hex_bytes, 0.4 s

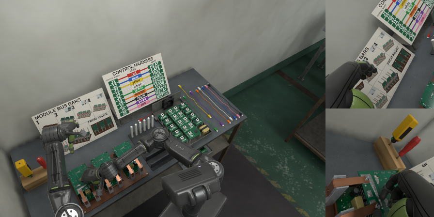R -318 1234 477, -10 99 2, -98 -10 18, 10, tips 18 29 107, 18 64 108, 7 44 70, -10 42 62, -22 40 56. L -360 958 581, 1 100 0, 8 0 -100, 96, tips 15 22 118, 21 -115 119, 4 -115 120, -13 -116 116, -28 -113 96. Base. Camera 1339, 4 78 63, 100 -5 0

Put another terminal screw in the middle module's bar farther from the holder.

71F75F6A67E97FE801E6D8008008008008008008007FF80D8017FE8148047F98127FB803801800800800000800800800800800800800800800800800800800800800800800800
